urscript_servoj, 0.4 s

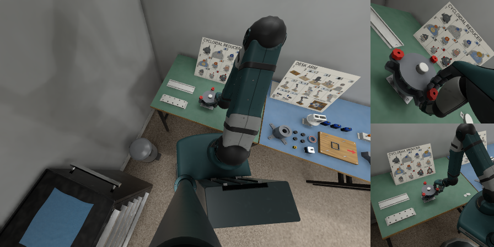R joints 15 46 138 -41 0, 451 -85 131, 1 -1 -100, 97 -25 1, 34, tips 16 25 124, 21 69 125, 5 78 127. Torso joints 801. Base. Camera -3 171 926, 36 -2 -93, -7 -100 0
servoj([0.2554, 0.7976, 2.4063, -0.7169, -0.0040])
rq_move(166)
set_thumb([0.016, 0.025, 0.124])
set_index([0.021, 0.069, 0.125])
set_middle([0.005, 0.078, 0.127])
set_torso([0.801])
set_base([0.000, 0.000, 0.0000])

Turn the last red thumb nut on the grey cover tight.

servoj([0.3101, 0.8079, 2.3265, -0.6382, -0.0006])
rq_move(181)
set_index([0.021, 0.067, 0.125])
set_middle([0.004, 0.067, 0.125])
set_base([0.000, 0.000, -0.0002])
